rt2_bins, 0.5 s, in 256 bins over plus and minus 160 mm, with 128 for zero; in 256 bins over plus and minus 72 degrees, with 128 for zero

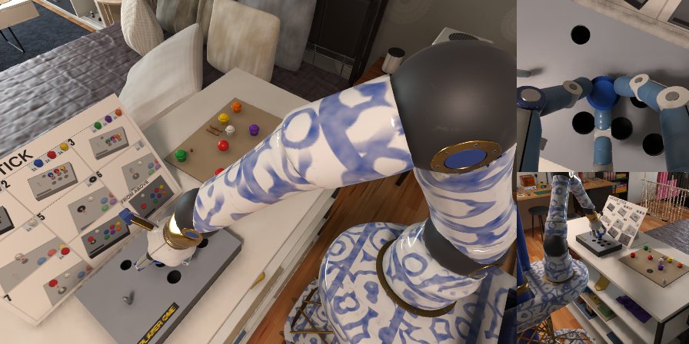R 507 287 909, 44 20 -87, -7 -96 -26, 25, tips 0 -20 146, 18 10 146, -18 10 146. Base. Camera 205 365 1505, 36 -50 -79, -80 -60 3

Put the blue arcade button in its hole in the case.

0 127 127 117 128 126 128 237 128 128 128 128 128 128 128 128 128 128 128 128
